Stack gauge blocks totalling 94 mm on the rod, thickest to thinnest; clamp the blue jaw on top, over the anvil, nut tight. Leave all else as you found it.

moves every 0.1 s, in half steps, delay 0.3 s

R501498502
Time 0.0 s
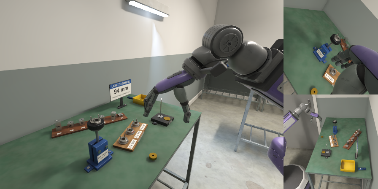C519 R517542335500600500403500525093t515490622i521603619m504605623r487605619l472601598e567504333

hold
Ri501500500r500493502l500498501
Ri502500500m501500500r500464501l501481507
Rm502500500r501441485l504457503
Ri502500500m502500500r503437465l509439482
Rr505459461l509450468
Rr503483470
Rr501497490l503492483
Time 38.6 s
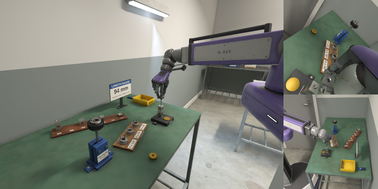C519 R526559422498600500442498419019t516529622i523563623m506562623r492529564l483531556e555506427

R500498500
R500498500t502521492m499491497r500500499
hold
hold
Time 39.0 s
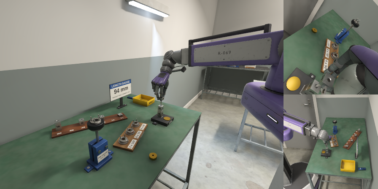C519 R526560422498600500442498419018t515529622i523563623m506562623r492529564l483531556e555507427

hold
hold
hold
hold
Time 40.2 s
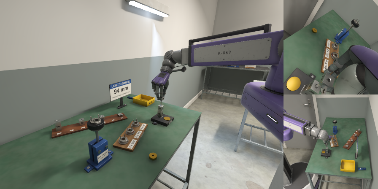C519 R526560423498600500442498419019t515529622i523563623m506563623r492529564l483531556e555508427

hold
R502500499
R502520499
R500546500
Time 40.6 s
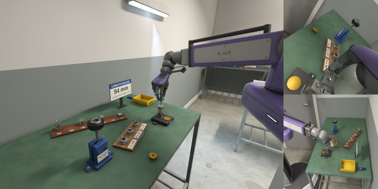C519 R526561423498600500442498419019t515529622i524563623m507563623r492529564l483531556e555508427

R500548500
R500528500
R500510500
hold
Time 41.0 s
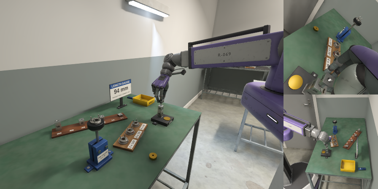C519 R526567423498600499442498419019t515529622i524563623m506563623r492529564l483531556e555514428

hold
R500500500t501514496i499493499m500494498
R500498500t500503499i500498499m500499499r500500499
Rt500499500i500501500m500501500r500500501
R500494500r499500500
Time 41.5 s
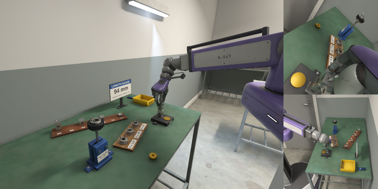C519 R526570423498600500442498419018t515529622i524563623m506563623r492529564l483531556e555515428

R497474499500502500500t500499500i500501500m500501500r500500499
R488454499500504500500i500501500r500500499
R456466502500506500500t500497500i500504500m500504500
R420490507500508500500t500494500i500508500m500509500r500500503l500500505
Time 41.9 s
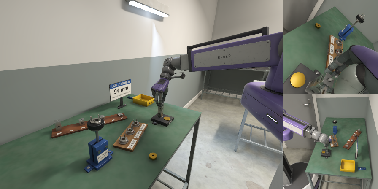C519 R526569423498600500442498419022t515527622i524565623m506564623r492529565l483531556e555514427

R400514510500510500500t500491500i500511500m500512500r500501507
R395526510500512500500r499501506l500500509
R395534509500512500500t500496500l500500505
R395536509500512500500r499501503l500501508
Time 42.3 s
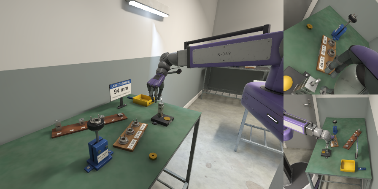C519 R518563423498600500438499421028t515525622i524568623m506568623r492529565l483531557e548510428

R397538510500512500500r500501503l500501506
R397542510500512500500r500501503
R401546508501512502500r500501503
R410546508501510502500l500501502
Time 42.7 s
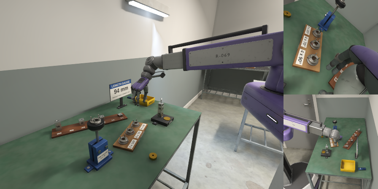C519 R493571425500600500431499427044t515518622i524577623m506577623r491530573l482531566e524517431

R429544507501508502500r500500502l500501502
R451538505501506502500l500501502
R476524501
hold
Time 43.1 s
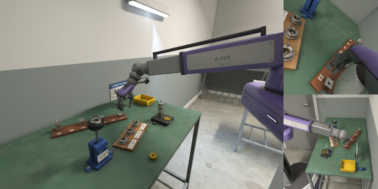C519 R473580427500600500426500432044t515518622i524577623m506577623r491531577l482532569e508525433

hold
R503498501500500500500
R503500501t500501500i500498500m501497500
R503510501t500505500i500495500m501494500
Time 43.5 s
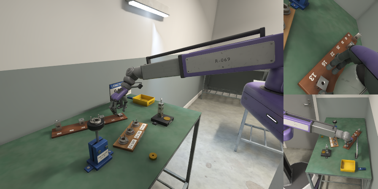C519 R468584427500600500425500434044t515518622i524577623m506577623r491531579l482532570e505528433

R504518500t500508500i500492500m500491500
R504522500t500511500i500490500m500489500
R503518501t500511500i500489500m500494500
R501510502t500509500i500496500m500494500
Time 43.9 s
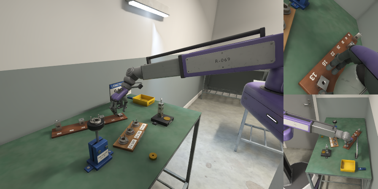C519 R468586428500600500425500434038t515520622i524574623m507574623r491531579l482532570e506530433

Rt500498500i500496500m500495500
Rt501505498i499497499m500494498r500500498l501500499
Rt502513495i498492498m499491496r500499496l501499497
Rt502523491i498491497m499491495l502499496
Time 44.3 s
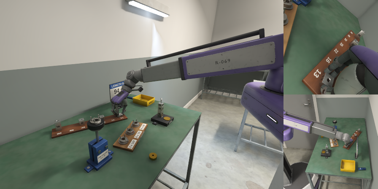C519 R469589428500600500425500434021t515529622i524566623m507566624r491531579l482532570e506532434

Rt502521492r500499496l502499496
Rt502521492i499490497m500490496r500499496l502500496
Rt502520493i499489498r500499496l501499496
Rr500499496l501499496
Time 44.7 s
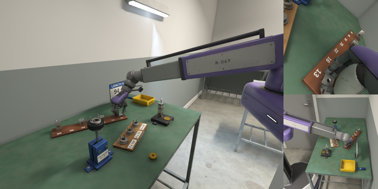C519 R469589428500600500425500434019t515529622i523564623m506563623r492531576l482531568e506532434

Rr500499496l501499496
R504494498t501520493r500499496l501500497
R513472498500498500500r500499496l500500497
R528446497500496500500r500499496
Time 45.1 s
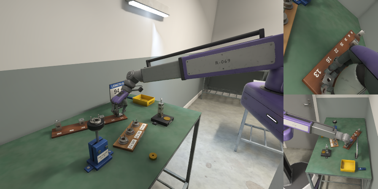C519 R469589428500600500425500434019t515530621i524564623m507564623r492530572l484530563e506532434

R552430496500492500500
R573428494500490500500r500500496l500501499
R588432491500490500500
R594438490499490498500
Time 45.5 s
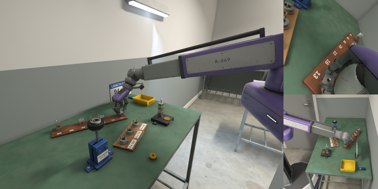C519 R472582427500600500426500433019t515530621i524564623m507564623r492528568l483530558e511524433

R598442490499490498500
R599446492499488498500t502520493r500501497l501500500
R601450491499488498500
R601454491499490498500
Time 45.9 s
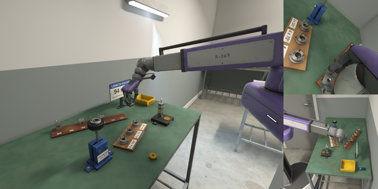C519 R490569426500600500431500427019t515530621i524564623m507564623r492528565l483531557e527513431

R601456491499490498500
R597462491499490498500
R581478492500492500500
R560496494499494498500
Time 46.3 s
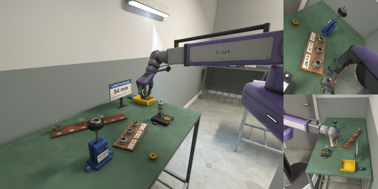C519 R511558424500600500437500423019t515530622i524564623m507564623r492529564l483531556e544505429

R532506497
R511510499
hold
hold
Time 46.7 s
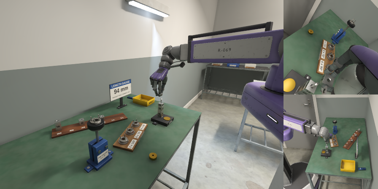C519 R526555423500600500441500419019t515530622i524564623m507564623r492529564l483531556e554503427

hold
R500500500
R502504499501500502500
R502508499502500504500
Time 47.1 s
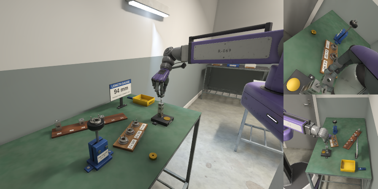C519 R527556423500600500441500419019t515530622i524564623m507564623r492529564l483531556e554503427

R502510499
R500510500
R500510500
R502512499
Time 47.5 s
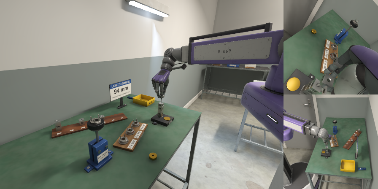C519 R527557423499600500441500419019t515530622i524564623m507564623r492529564l483531556e555504427

R502512499
R500510500
R500506500
hold
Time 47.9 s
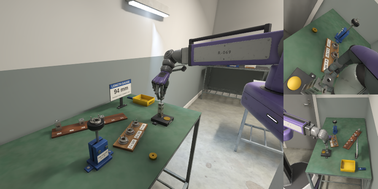C519 R527560423499600500441500419019t515530622i524564623m507564623r492529564l483531556e555507427

hold
R500512500
R500524500t503520493m499489496l500500501
R500522500
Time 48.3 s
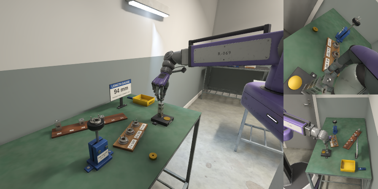C519 R527561423499600500441500419019t515530622i524564623m507564623r492529564l483531556e555508427

R502512499
R502504499
hold
hold
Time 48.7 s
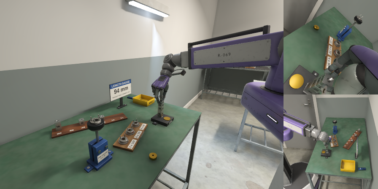C519 R527565423499600500441500419019t515530622i524564623m506564623r492529564l483531556e555511427

R501500502t501510497i499495499m500495498r500500499
Rt501500500i500501500m501500500r500500501l501500500
Rt500499500m500501500r499500500l500500499
R499496503r500500499l499500500
R493476513500504500500t500499500i500501500m499501500r500500499l500500501
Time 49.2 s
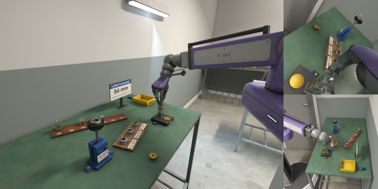C519 R527565423499600500441500419019t515529622i523564623m507564623r492529564l483531556e555511427

R485456528500512500500m500501500l500500501
R469450554500524500500t500495500i500504500m500505500r500500501
R457452578500532500500t500492500i500509500m500509500r499501505l501500505
R450456591500536500500t500489500i500511500m500511500r499500506l500501509
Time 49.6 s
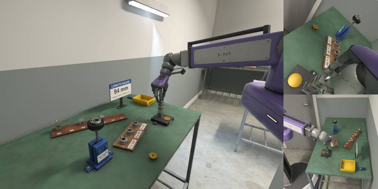C519 R526562425499600500439500420023t515528622i524566623m506566623r492529564l482531556e555510428

R447458594501538502500t500489500i500511500m500511500l500500506
R445462595501538502500t500488500i500511500m500511500r500500506l500501509
R445466595500538500500t500488500i500511499m500511499r500500505
R444470598500538500500t500488500i500511499m500511499
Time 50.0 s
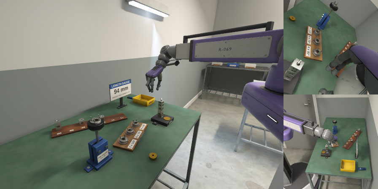C519 R517553441500600500423500436041t515519622i524575623m507575623r492529569l482531562e550502439

R444474598501538502500i500508499m500508500r500501503
R446478597503538501500t500496500l500501502
R445484600503540501500i500502500l500501502
R442490599503538501500r499501501
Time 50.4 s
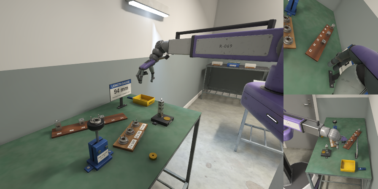C519 R505546461500600499409500459068t515505622i524589623m507589623r492530576l482531568e543496453

R442496599503538501500
R442504599503538501500
R446516597501538502500
R450540588501538502500
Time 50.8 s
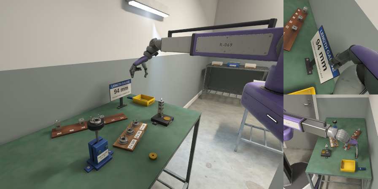C519 R493543482500600500401500486074t515503622i524592622m507592623r491531578l482532570e535493467

R457564578503540501500
R470586551503538501500
R483604529503538501500
R494612510502538499500
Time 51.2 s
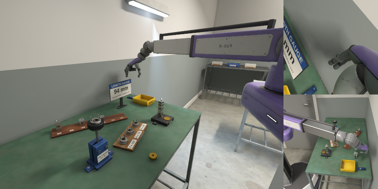C519 R481550503500600500401500517074t515503622i524592622m507592623r491531578l482532570e523499481

R498610501502536499500
R501596497503528501500
R503578496501520502500
R503556496500510500500
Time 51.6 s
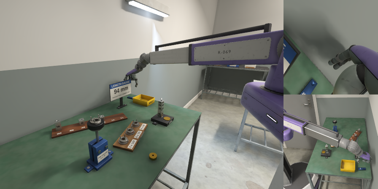C519 R478572508500600500409500542074t515503622i524592622m507592623r491531578l482532570e519518479

R501540497502504499500
R501520497
R501508497
hold
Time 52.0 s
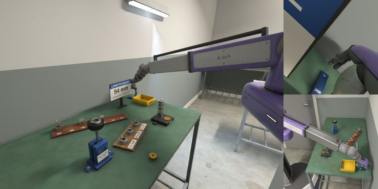C519 R478586508500600500414500551074t515503622i524592622m507592623r491531578l482532570e518530477

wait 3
R502496499
hold
R502496499
hold
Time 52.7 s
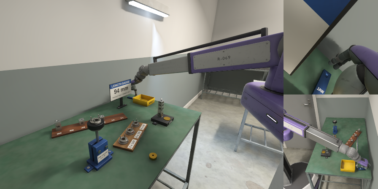C519 R478587507500600501414500551074t515503622i524592622m507592623r491531578l482532570e518531476

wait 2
R501500497
R501504497
R502508499
R502510499498500501500
R502510499
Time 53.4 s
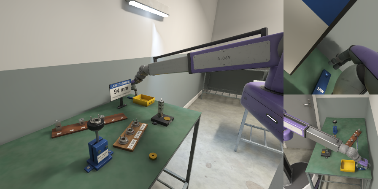C519 R478587507500600501414500551074t515503622i524592622m507592623r491531578l482532570e518531476

R502510499
R502508499
R502508499
R502506499
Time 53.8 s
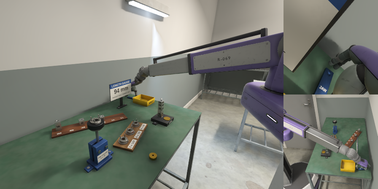C519 R478590507500600500414500551074t515503622i524592622m507592623r491531578l482532570e519533477

hold
hold
hold
R499500498t500504500i500496501m500497500
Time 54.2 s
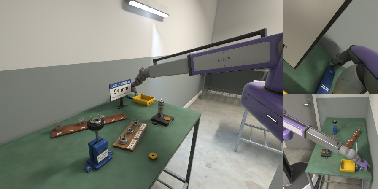C519 R479591507500600500414500551074t515503622i524592622m507592623r491531578l482532570e519535477

Rt500505500i500495501m500496500
Rm500496500
R502498499t500499500i500497500m500495500
Rm500495500
Rt500499500i500502500m500500499
Rt500511500i500498500m500496499r500500498l501500499
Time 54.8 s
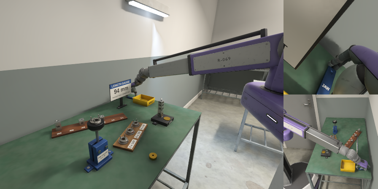C519 R478592507500600500414500551067t515506622i524588623m507588623r491531578l482532570e518535477

Rt501522498i499492501m500491498r501499496l502499496
Rt502530496i499486501m499485498
Rr500499496l502499496
Rt501527495i499486500m499483497r500499496l502499496
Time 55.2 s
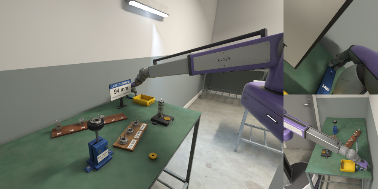C519 R478592507500600500414500551064t515507622i524587623m507586623r491531578l482532570e519535477

Rm500485497r500499496
Rt501528495r500499496l501499496
Rr500499496l501500496
hold
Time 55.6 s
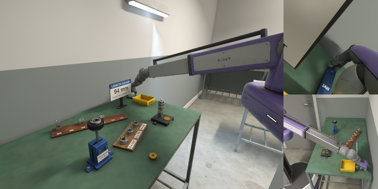C519 R478592507500600500414500551061t515509622i523585623m506585623r492530573l484531564e519535477

Rr500499496l500500498
hold
R502496499r500499496l500500498
R502478499
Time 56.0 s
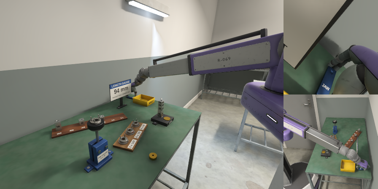C519 R478592507500600500414500551061t515509622i523585623m506585623r492528568l484530559e518535477

R502454499
R502432499r500500497l500501499
R502422499
R501432497
R499446498
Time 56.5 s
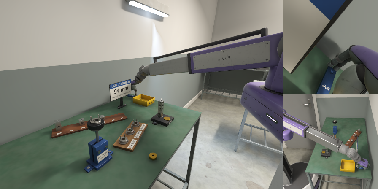C519 R478584507500600500414500551061t515509622i523585623m506585623r492528566l483530557e519528476

R500470500
R502486499
Rr500501498
hold
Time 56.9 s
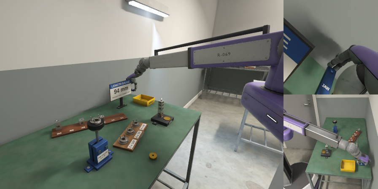C519 R478573507500600500414500551061t515509622i523585623m506585623r492528564l483531556e519520476

B499500500
B492503500
B480508500
B466514500
B455519500
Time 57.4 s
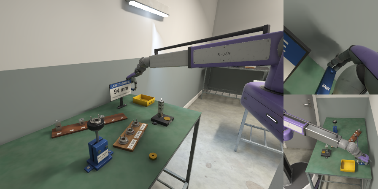C519 R479573507500600500414500551061t515509622i523585623m506585623r492529564l483531556e520519476

B447522500
B444523500
B447522500
B454519500
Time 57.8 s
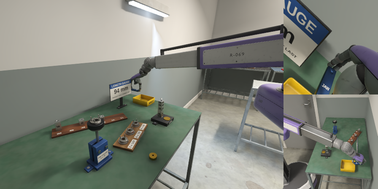C519 R492573497500600500414500551061t515509622i523585623m506585623r492529564l483531556e535519464

B464514500
R498500501 B478509500
hold
hold
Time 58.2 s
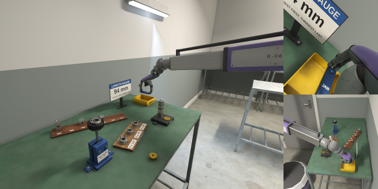C519 R511573483500600500414500551061t515509622i523585623m506585623r492529564l483531556e552519451

hold
hold
hold
R510482470
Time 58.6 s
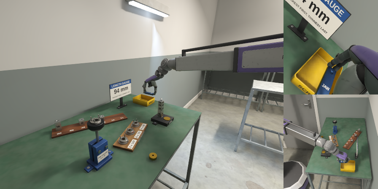C519 R513573481500600500414500551061t515509622i523585623m506585623r492529564l483531556e554519450

R518466442
R525454420
R525450413
R527448408
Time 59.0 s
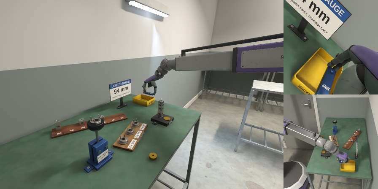C519 R514571478500600500414500551061t515509622i523585623m506585623r492529564l483531556e556516445

R528448405
R528452405
R527458403
R528468401
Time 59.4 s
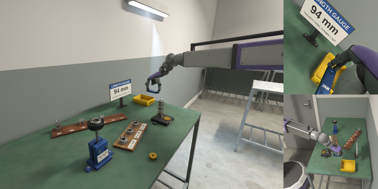C519 R520561459499600500414499551061t515509622i523585623m506585623r492529564l483531556e562507426

R530474400
R532482399
R530490404500498500500
R524506427
